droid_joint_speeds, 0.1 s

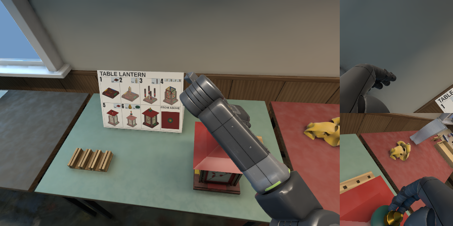R joints 45 72 -31 108 42 -116 92, 400 -514 293, 0 0 -100, 18 -98 0, 18, tips 15 30 124, 23 64 125, 6 63 125, -11 43 56, -22 42 51. L joints 90 23 -42 98 47 -88 35, 549 62 585, 47 -17 -87, -81 30 -50, 96, tips 15 12 123, 21 -106 124, 4 -106 125, -13 -107 122, -28 -104 102. Torso joints 382. Base. Camera 101 -330 750, 66 -4 -75, -13 -99 -6

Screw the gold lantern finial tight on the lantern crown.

[-0.01, 0.01, 0.01, 0.01, 0.01, 0.03, -0.02, 0.97, -0.009, -0.041, 0.021, 0.000, 0.030, 0.011, 0.003, 0.025, 0.010, 0.000, 0.000, 0.000, 0.000, 0.000, 0.000, 0.00, 0.00, 0.00, 0.00, 0.00, 0.00, 0.00, 0.00, 0.000, 0.000, 0.000, 0.000, 0.000, 0.000, 0.000, 0.000, 0.000, 0.000, 0.000, 0.000, 0.000, 0.000, 0.000, 0.000, 0.000, 0.000, 0.00]
